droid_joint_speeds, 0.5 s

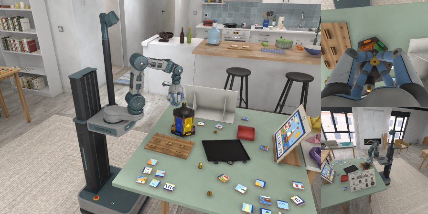R joints -9 -38 0 115 0 64 4, 435 255 1010, 0 0 -100, 72 69 0, 21, tips 0 -19 156, 20 0 156, 0 20 156, -20 0 157. Torso joints 588. Base. Camera 950 -1283 1801, -34 82 -45, 92 38 0

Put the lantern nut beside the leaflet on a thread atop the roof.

[0.00, -0.01, 0.01, 0.04, 0.00, -0.05, 0.00, 0.96, 0.000, 0.000, 0.000, 0.000, 0.000, 0.000, 0.000, 0.000, 0.000, 0.000, 0.000, 0.000, 0.000, 0.000, 0.000, 0.000]
